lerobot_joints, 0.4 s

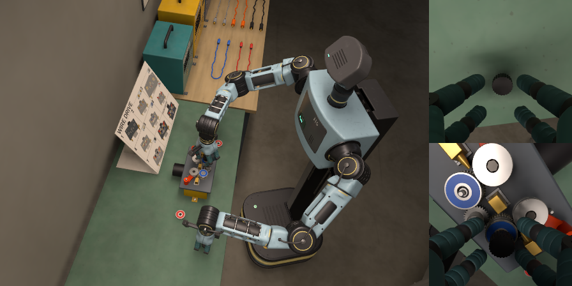R joints 63 20 -65 88 63 -103 117, 490 -61 131, 0 -1 -100, 53 -85 0, 31, tips 19 -23 131, 19 24 131, -19 23 131, -19 -22 131. L joints 49 35 -48 75 54 -94 85, 549 265 55, 0 0 -100, -51 -86 0, 30, tips 19 23 131, 19 -23 131, -19 -23 131, -19 23 131. Torso joints 772. Base. Camera 680 701 1349, -16 -56 -82, -98 20 6
{"right_j1.pos": 62.5, "right_j2.pos": 19.7, "right_j3.pos": -64.6, "right_j4.pos": 87.7, "right_j5.pos": 62.7, "right_j6.pos": -103.1, "right_j7.pos": 116.9, "right_grip.pos": 27, "right_thumb_x.pos": 18.7, "right_thumb_y.pos": -23.2, "right_thumb_z.pos": 131.3, "right_index_x.pos": 18.6, "right_index_y.pos": 23.6, "right_index_z.pos": 131.1, "right_middle_x.pos": -18.6, "right_middle_y.pos": 23.0, "right_middle_z.pos": 130.9, "right_ring_x.pos": -18.6, "right_ring_y.pos": -22.4, "right_ring_z.pos": 130.7, "left_j1.pos": 48.9, "left_j2.pos": 34.9, "left_j3.pos": -47.6, "left_j4.pos": 74.7, "left_j5.pos": 54.1, "left_j6.pos": -94.4, "left_j7.pos": 85.3, "left_grip.pos": 27, "left_thumb_x.pos": 18.6, "left_thumb_y.pos": 23.2, "left_thumb_z.pos": 131.0, "left_index_x.pos": 18.6, "left_index_y.pos": -22.8, "left_index_z.pos": 130.7, "left_middle_x.pos": -18.6, "left_middle_y.pos": -22.5, "left_middle_z.pos": 131.1, "left_ring_x.pos": -18.6, "left_ring_y.pos": 22.7, "left_ring_z.pos": 130.9, "t1.pos": 772.0, "forward.pos": 0.0, "left.pos": 0.0, "turn_left.pos": 0.0}

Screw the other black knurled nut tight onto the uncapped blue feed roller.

{"right_j1.pos": 64.5, "right_j2.pos": 17.1, "right_j3.pos": -64.3, "right_j4.pos": 83.6, "right_j5.pos": 63.0, "right_j6.pos": -103.5, "right_j7.pos": 115.0, "right_grip.pos": 27, "right_thumb_x.pos": 18.6, "right_thumb_y.pos": -22.7, "right_thumb_z.pos": 131.3, "right_index_x.pos": 18.6, "right_index_y.pos": 23.5, "right_index_z.pos": 131.2, "right_middle_x.pos": -18.6, "right_middle_y.pos": 23.4, "right_middle_z.pos": 131.0, "right_ring_x.pos": -18.6, "right_ring_y.pos": -22.5, "right_ring_z.pos": 130.6, "left_j1.pos": 48.9, "left_j2.pos": 34.9, "left_j3.pos": -47.6, "left_j4.pos": 74.8, "left_j5.pos": 54.1, "left_j6.pos": -94.4, "left_j7.pos": 85.4, "left_grip.pos": 27, "left_thumb_x.pos": 18.6, "left_thumb_y.pos": 22.8, "left_thumb_z.pos": 131.1, "left_index_x.pos": 18.6, "left_index_y.pos": -23.1, "left_index_z.pos": 130.8, "left_middle_x.pos": -18.6, "left_middle_y.pos": -22.5, "left_middle_z.pos": 131.2, "left_ring_x.pos": -18.6, "left_ring_y.pos": 23.5, "left_ring_z.pos": 131.3, "t1.pos": 772.0, "forward.pos": 0.1, "left.pos": 0.1, "turn_left.pos": 0.0}
